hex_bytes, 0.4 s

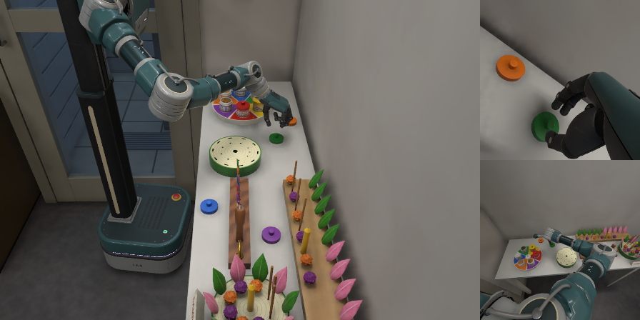R 139 775 1133, 0 100 0, 100 0 2, 30, tips 15 24 124, 24 69 125, 7 69 125, -10 40 66, -21 39 59. Base. Camera 841, 1 64 77, 100 -2 0

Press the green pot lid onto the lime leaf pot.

7A882088C800800800B00800800800800800800800800800800800800800800800800800800
